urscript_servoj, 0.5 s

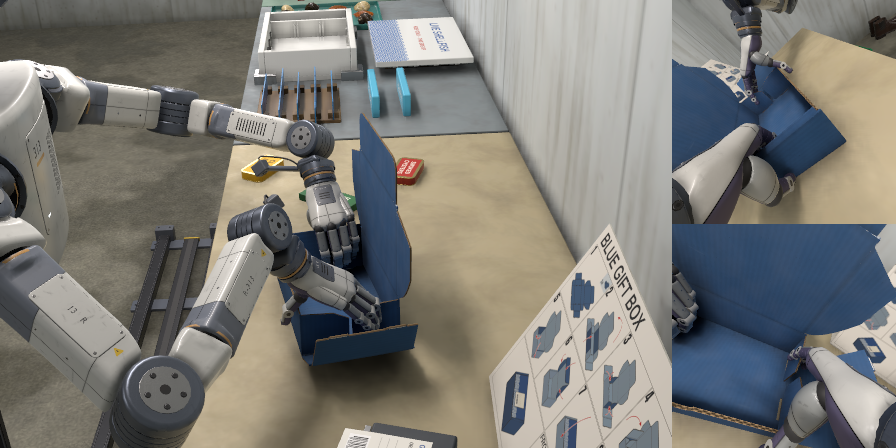R joints 50 37 -62 114 33 -83 73, 529 -91 48, -5 19 -98, 99 -8 -6, 96, tips 15 -21 118, 21 116 118, 4 115 120, -13 116 116, -28 112 97. L joints 57 44 -66 89 99 -58 -57, 555 134 24, 8 -10 -99, -7 99 -10, 20, tips 15 -33 122, 21 -68 125, 4 -68 124, -12 -67 121, -28 -68 109. Torso joints 651. Base. Camera 419 -1236 843, 10 87 -48, 99 -13 -4
servoj([0.8668, 0.6422, -1.0735, 1.9981, 0.5827, -1.4497, 1.2724]) # right
rq_move(0) # right
set_thumb([0.015, -0.021, 0.118]) # right
set_index([0.021, 0.116, 0.118]) # right
set_middle([0.004, 0.115, 0.120]) # right
set_ring([-0.013, 0.116, 0.116]) # right
set_little([-0.028, 0.112, 0.097]) # right
servoj([0.9984, 0.7678, -1.1539, 1.5451, 1.7288, -1.0206, -0.9884]) # left
rq_move(202) # left
set_thumb([0.015, -0.033, 0.122]) # left
set_index([0.021, -0.068, 0.125]) # left
set_middle([0.004, -0.068, 0.124]) # left
set_ring([-0.012, -0.067, 0.121]) # left
set_little([-0.028, -0.068, 0.109]) # left
set_torso([0.651])
set_base([0.000, 0.000, 0.0000])

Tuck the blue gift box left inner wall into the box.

servoj([0.8552, 0.6471, -1.0754, 1.9911, 0.5844, -1.4307, 1.2695]) # right
set_thumb([0.013, -0.017, 0.120]) # right
set_index([0.017, 0.115, 0.118]) # right
set_middle([0.009, 0.108, 0.122]) # right
set_ring([-0.012, 0.116, 0.116]) # right
set_little([-0.028, 0.113, 0.095]) # right
servoj([0.9680, 0.7800, -1.1178, 1.5302, 1.7909, -1.0129, -1.0565]) # left
rq_move(247) # left
set_thumb([0.017, -0.054, 0.115]) # left
set_index([0.020, -0.054, 0.120]) # left
set_middle([0.004, -0.063, 0.122]) # left
set_ring([-0.012, -0.063, 0.120]) # left
set_base([0.000, 0.000, 0.0004])
